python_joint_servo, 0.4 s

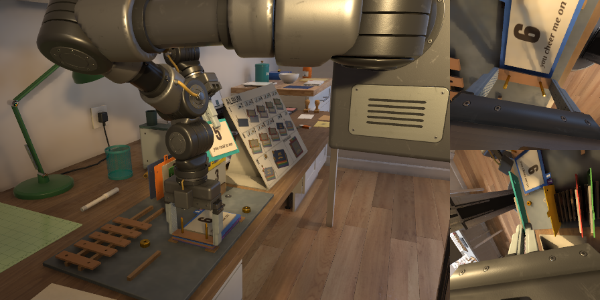R joints 109 3 -123 79 -63 56 79, 478 -58 221, -51 11 -85, 85 -3 -52, 5. L joints 92 16 -125 117 -58 -13 99, 409 148 33, 0 0 -100, -100 -6 0, 99. Torso joints 711. Base. Camera 9 701 422, 48 -83 -29, -87 -49 -2
right.servo_j([1.908, 0.053, -2.149, 1.378, -1.097, 0.985, 1.385])
right.gripper.move(0.005)
left.servo_j([1.611, 0.285, -2.174, 2.033, -1.017, -0.219, 1.737])
left.gripper.move(0.099)
torso.move(0.711)
base.move(0.000, 0.000, 0.000)

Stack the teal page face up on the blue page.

right.gripper.move(0.000)
left.servo_j([1.609, 0.285, -2.174, 2.031, -1.016, -0.219, 1.734])
left.gripper.move(0.110)
